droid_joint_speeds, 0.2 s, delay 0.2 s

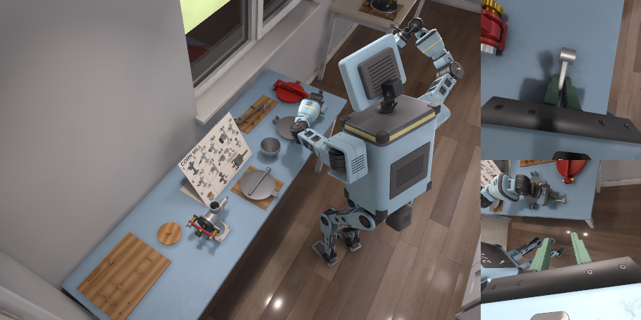R joints 123 76 -72 89 -58 97 -18, 466 -420 387, 19 55 -81, 68 -67 -29, 36. L joints 86 -1 -79 60 -114 58 -10, 571 -125 18, 19 -44 -88, -93 -38 -1, 9. Torso joints 442. Base. Camera -503 1084 1561, 52 -31 -80, -52 -85 -1

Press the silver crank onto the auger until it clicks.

[-0.20, 0.09, 0.11, 0.40, 0.37, -0.40, -0.35, 0.58, 0.06, 0.33, 0.17, 0.58, 0.24, 0.12, -0.09, 1.00, 0.000, 0.000, 0.000, 0.00]
